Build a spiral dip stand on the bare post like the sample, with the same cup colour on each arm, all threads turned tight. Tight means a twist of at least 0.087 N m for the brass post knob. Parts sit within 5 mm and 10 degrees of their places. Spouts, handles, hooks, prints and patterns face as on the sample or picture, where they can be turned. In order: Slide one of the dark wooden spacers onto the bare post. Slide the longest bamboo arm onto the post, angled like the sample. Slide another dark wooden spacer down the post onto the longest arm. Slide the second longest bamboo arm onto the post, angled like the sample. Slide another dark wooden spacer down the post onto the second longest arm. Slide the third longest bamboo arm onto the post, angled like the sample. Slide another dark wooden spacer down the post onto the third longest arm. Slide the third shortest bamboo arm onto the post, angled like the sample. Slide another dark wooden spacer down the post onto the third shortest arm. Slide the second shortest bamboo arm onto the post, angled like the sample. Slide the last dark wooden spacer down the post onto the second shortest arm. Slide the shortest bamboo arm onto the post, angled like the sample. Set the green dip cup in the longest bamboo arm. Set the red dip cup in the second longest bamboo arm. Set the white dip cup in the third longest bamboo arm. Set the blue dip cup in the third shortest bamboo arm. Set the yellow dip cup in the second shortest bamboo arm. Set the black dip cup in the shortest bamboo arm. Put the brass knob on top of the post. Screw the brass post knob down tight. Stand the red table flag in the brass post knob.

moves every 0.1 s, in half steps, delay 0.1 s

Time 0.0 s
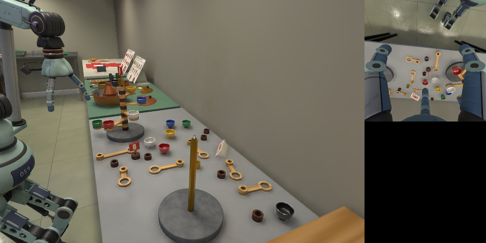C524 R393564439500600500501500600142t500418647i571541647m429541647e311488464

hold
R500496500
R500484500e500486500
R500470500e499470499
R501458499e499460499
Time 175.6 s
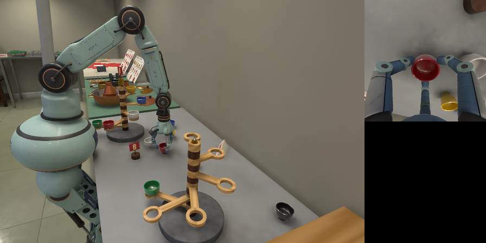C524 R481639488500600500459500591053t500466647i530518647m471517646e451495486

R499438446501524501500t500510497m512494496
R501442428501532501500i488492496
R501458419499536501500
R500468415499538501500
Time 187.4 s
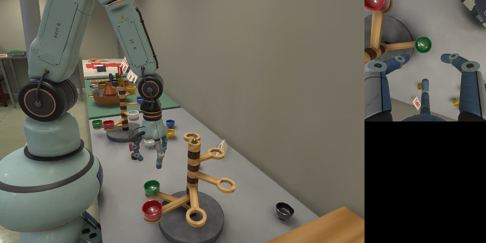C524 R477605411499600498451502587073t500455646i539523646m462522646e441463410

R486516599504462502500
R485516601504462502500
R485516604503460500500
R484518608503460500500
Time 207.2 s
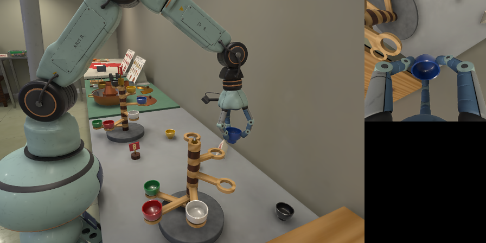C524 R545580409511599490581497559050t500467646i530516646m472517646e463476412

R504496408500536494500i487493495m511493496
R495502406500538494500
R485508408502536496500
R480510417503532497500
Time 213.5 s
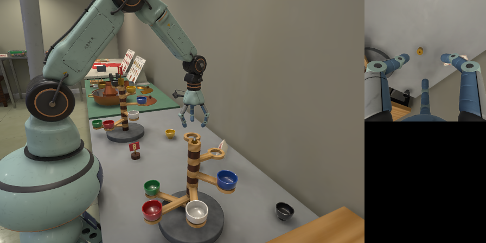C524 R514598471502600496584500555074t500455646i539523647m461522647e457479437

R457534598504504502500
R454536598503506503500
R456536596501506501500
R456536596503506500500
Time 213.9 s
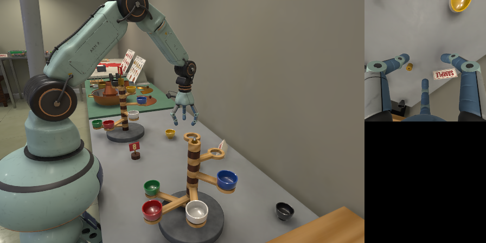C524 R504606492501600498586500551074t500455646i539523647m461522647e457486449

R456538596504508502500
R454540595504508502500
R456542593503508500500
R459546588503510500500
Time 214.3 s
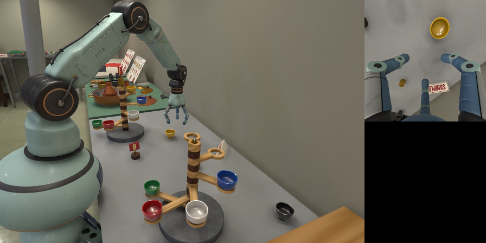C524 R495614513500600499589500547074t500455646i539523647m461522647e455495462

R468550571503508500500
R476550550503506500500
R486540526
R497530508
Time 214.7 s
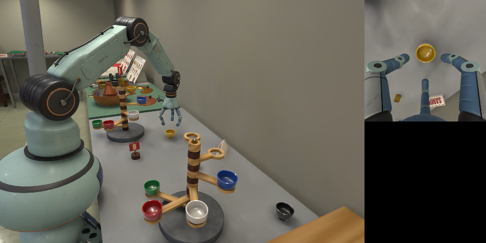C524 R487624529500600500591500541074t500455646i539523647m461522647e453506472

R500514500
hold
hold
R500500500
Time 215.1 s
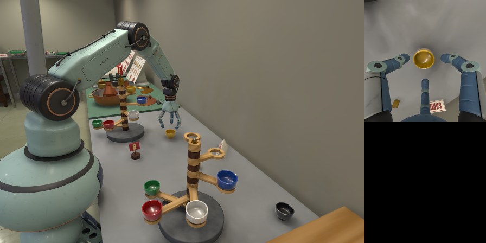C524 R487628530500600500591500541074t500455646i539523647m461522647e453509473

hold
hold
R500512497
R500524494
R502536493
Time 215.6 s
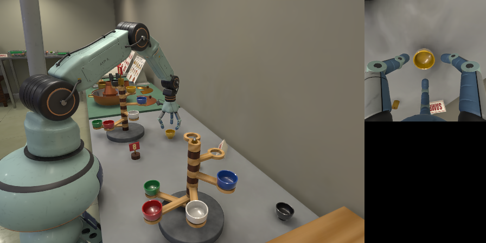C524 R487630530500600500591500541074t500455646i539523647m461522647e453509474

R503540494499502499500
R502538496
R500528500500500500500
R500522500
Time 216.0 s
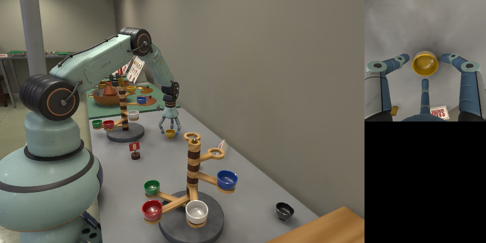C524 R487638529500600500592500540074t500455646i539523647m461522647e455514475

R500514500
R500508500
hold
hold
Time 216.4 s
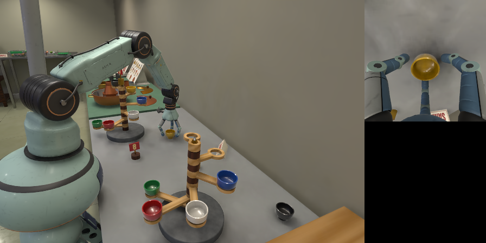C524 R487640529500600500591500540074t500455646i539523647m461522647e455517476

hold
Rt500511501i490494500m510494500
hold
Rt500512500i490494500m511494500
R500498500t500503499i497498499m503498499
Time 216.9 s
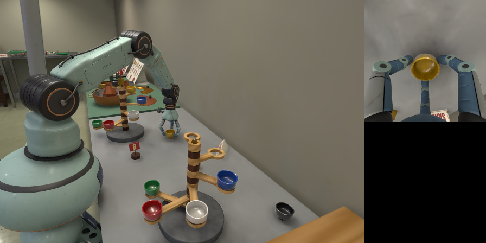C524 R487640529500600500591500540056t500464647i531518647m469518647e455517476

R500484500t500506498i493495498m507496498
R502466496t500509497i487492495m511494496
R511444476500506500500t500511497i486491495m513493496
R520430454500510500500
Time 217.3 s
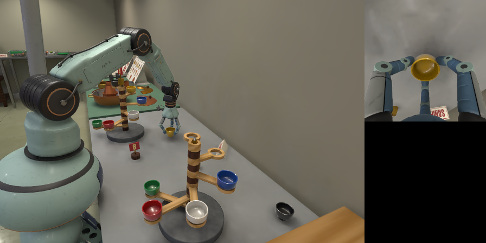C524 R487635528500600500592500540050t500466646i529517646m472516646e455514475

R526428434500514500500m511494496
R531434422499518501500
R534442416499522501500
R535446412499524501500
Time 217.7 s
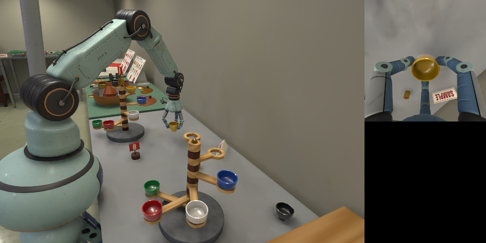C524 R493621513500600500596500529049t500467646i529517646m473515646e456499465

R537448411499524501500
R535450409499524501500
R535452409499524501500
R535452409497526500500
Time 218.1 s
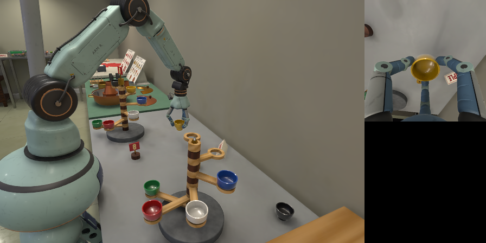C524 R501610494499600500599500511049t500467646i529517646m473515646e457488452

R535452409499528499500
R535454409500528500500
R535456409499528501500i487490495
R536454406497528500500
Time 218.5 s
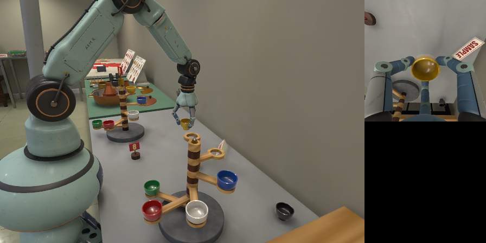C524 R508599474500600501600500490049t500467646i529517646m473515646e456479439

R534454408499528499500
R534456408500530500500
R534458408499530501500
R534456408499530501500
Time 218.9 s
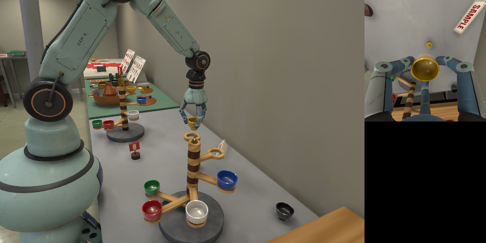C524 R516590454500600501595501469049t500466646i529517646m473515646e455473427

R533456406499530499500
R530456403499530499500
R527456403500530500500
R527460403500530500500
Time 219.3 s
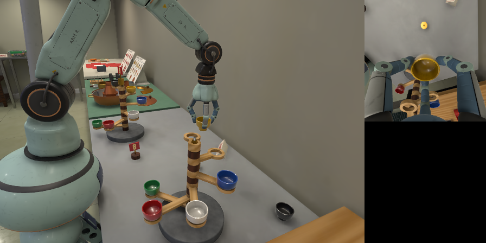C524 R523580433500600501586501448049t500466646i529517646m473515646e453470418

R526462402499528499500
R520464402497528500500
R512470399499526501500
R505478400500524500500
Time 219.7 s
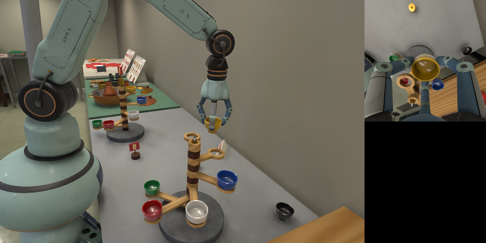C524 R527572412500600501572501431049t500466646i529517646m473515646e451468410

R497484412499518499500
R491492429497512500500
R490498452497508500500
R494500470
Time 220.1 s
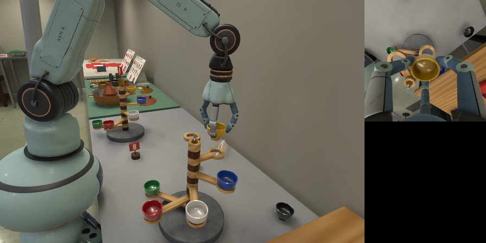C524 R526570395500600501563501423049t500466646i529517646m473515646e450467404

hold
R499500499499500501500
R500500500
hold
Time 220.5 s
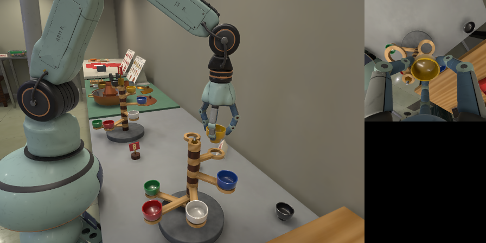C524 R526570392500600500563500422049t500466646i529517646m473515646e450467403

R500500500
hold
hold
R503512506i488490495
R508524512
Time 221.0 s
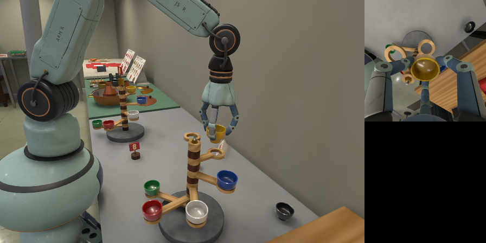C524 R526570392500600500563500422049t500466646i529517646m473515646e450467403

R509536513
R509542513500500503500
R507544510
R503540506
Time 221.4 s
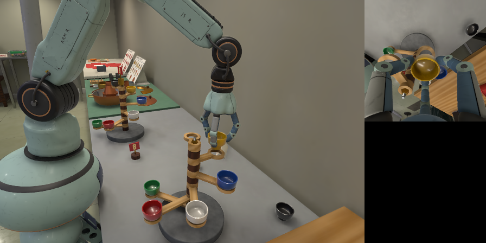C524 R528578395499600500563501422049t500466646i529516646m473515646e454470404

R501532501
R500522500
R500516500
R500512500
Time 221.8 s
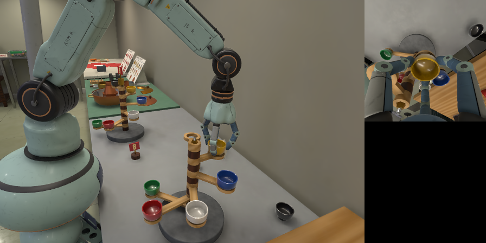C524 R528584395498600500563501422049t500466646i529516646m473515646e458472404

R500508500
hold
Ri487490495m509494497
hold
R500500500
hold
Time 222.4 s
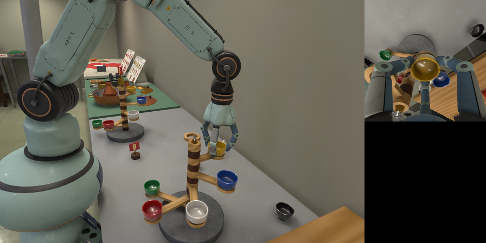C524 R528585395498600500563501422049t500466646i529516646m473515645e459473404

hold
hold
R500500500
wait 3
Ri487491495m508494498
R500502500t500505499i494495498m504497499
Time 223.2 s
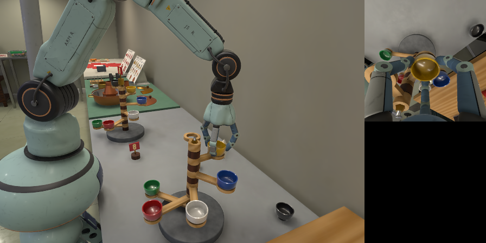C524 R528585395499600500563501422049t500466646i529516646m473515645e459472404

R500504500t500499500i501500500m500500499
R500506500t500497500i502501500m498501500
R500502500t500496500i504502500m496502500
R500486500t500490500i509505500m489506501
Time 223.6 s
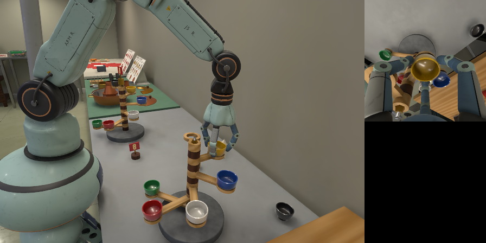C524 R528586395499600500563501422053t500464646i531517646m472516645e459473404

R500468500i508505500m490506501
R513454499500506497500t500494500
R530452497500514494500i502502500
R550466495502524493500
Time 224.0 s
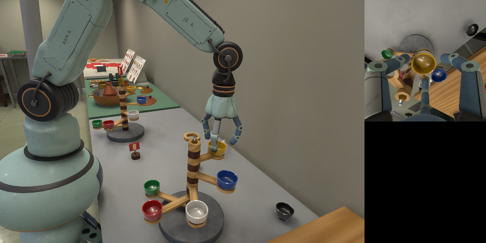C524 R530578395500600500560500420073t500455646i539522646m462522646e457471404

R568488494503532489500
R577512491503536489500
R577530491503536489500
R577544491503534489500
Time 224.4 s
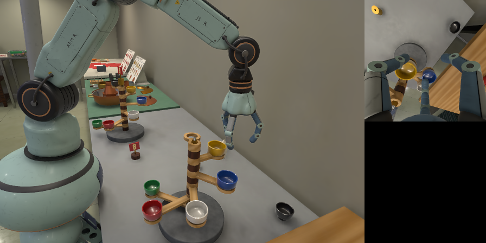C524 R544577394507600501540498408074t500455646i539523646m461522646e462475403

R577556491505536487500
R575564490506536489500
R574568488506536489500
R574572488505536490500
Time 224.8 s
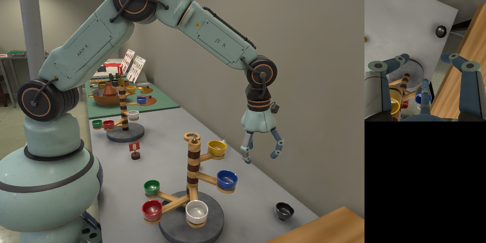C524 R561589392515599502514499401074t500455646i539523646m461522646e474486400

R572574490507536490500
R574576491507536490500
R574580488507536490500
R571584491509532492500
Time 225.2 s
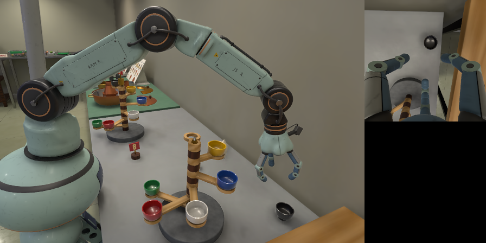C524 R577605389521598501486504401074t500455646i539523646m461522646e486503398

R564584492509530492500
R548578493506524492500
R534566495503516494500
R517548498
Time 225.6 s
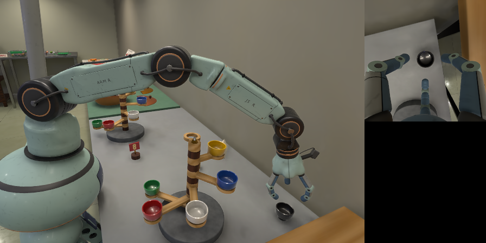C524 R590622387525597502467511406074t500455646i539523646m461522646e495524396

R506532500
R501514501
hold
hold
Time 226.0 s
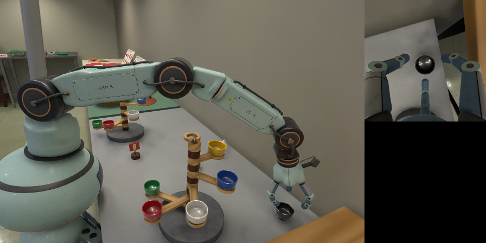C524 R591628387526597502466511407074t500455646i539523646m461522646e496531396

hold
hold
R496512498500502500500
R492524497
R492536497
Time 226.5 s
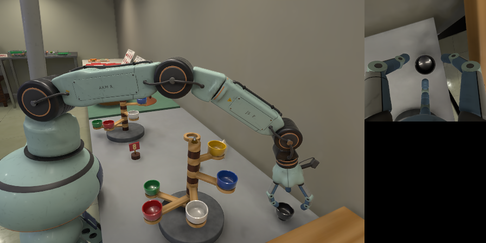C524 R591628387526596502465511407074t500455646i539523646m461522646e496531396

R493542498
R496538498
R497530500
R500522500
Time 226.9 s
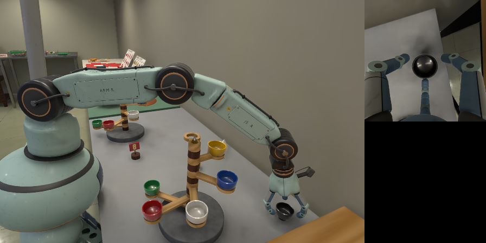C524 R589637387526597501465511407074t500455646i539523646m461522646e497535395

R500516500
R500508500
hold
hold
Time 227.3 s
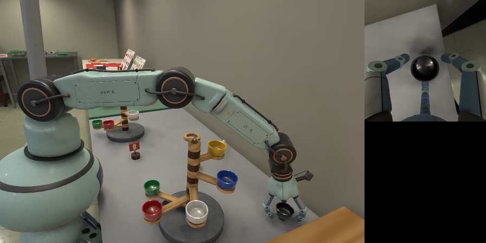C524 R589640387526597502465511407074t500455646i539523646m461522646e497538395

R500500500t500506500i495497500m505497500
Rt500512500i490494500m510494500
Rt500512500i490494500m510494500
R500498500t500510500i490494500m510495500
R500482500t500502499i496498499m504498499
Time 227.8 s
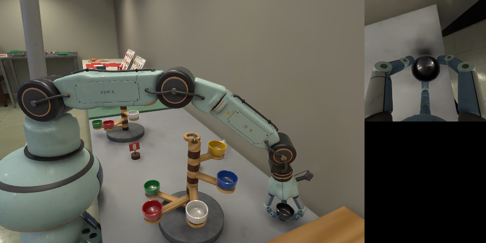C524 R589640387526597502465511407054t500466647i531518647m469518647e497538395

R497462500t500506498i492495497m509495497
R483434499500498500500t500510497i487492495m514492495
R469412502499496499500t500510497m513492495
R455402501499494499500i488493496
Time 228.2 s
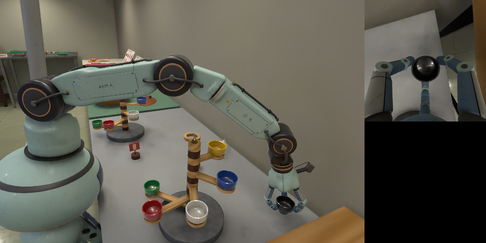C524 R587630387527596502466511407051t500467646i529517646m471517646e496529396

R443402501497492500500
R438404501497488500500
R436406502494486500500
R433408502494486500500
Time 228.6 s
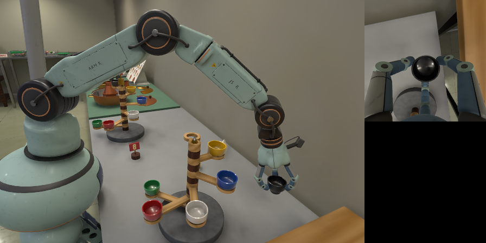C524 R577611387528596502472510405051t500467646i529517646m471517646e487504397

R433408502494486500500
R432408501496488501500
R432410503497492500500
R429410506500502500500
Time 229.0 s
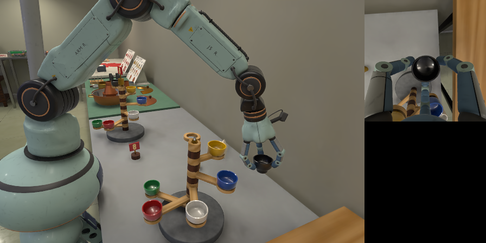C524 R560589388529596501482506402051t500467646i529517646m471517646e472484399

R429414509503512500500
R430420510508522500500
R430432513511530500500
R429444515513534502500
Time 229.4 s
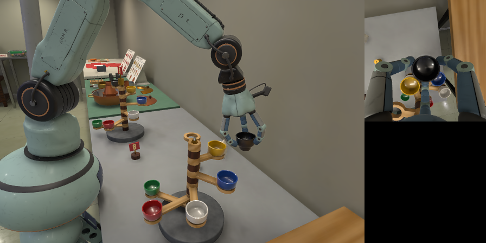C524 R545571390531595501471510405051t500467646i529517646m471517646e454470402

R426454517514534503500
R416462521511528503500
R402466524507518504500
R393478523503502506500
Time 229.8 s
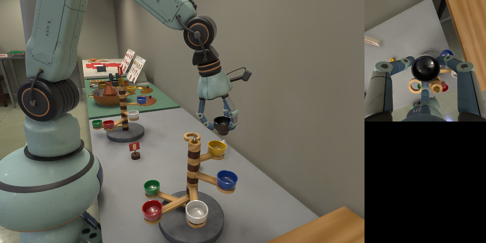C524 R528562394531595502451517415051t500467646i529517646m471517646e437461405

R395490522497486506500
R409504514494478505500
R425514507493478504500
R449516504494484505500
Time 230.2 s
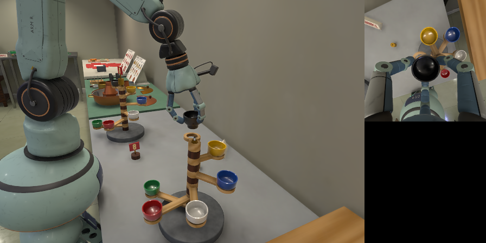C524 R506561398528596502459514410051t500467646i529517646m471517646e417456407

R470510503496488504500
R487506501
hold
hold
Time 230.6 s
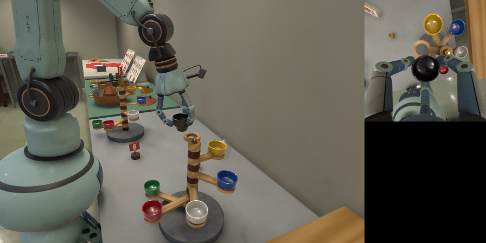C524 R500563398526596502465511407051t500467646i529517646m471517646e412456408

hold
hold
R511504506
R524510511499500501500
R532518514497500503500
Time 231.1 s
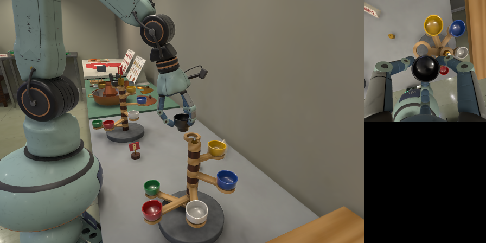C524 R502564399526597502465511407051t500467646i529517646m471517646e413456408

R535524517496500501500
R525530512
R515530508
R507526504500500500500
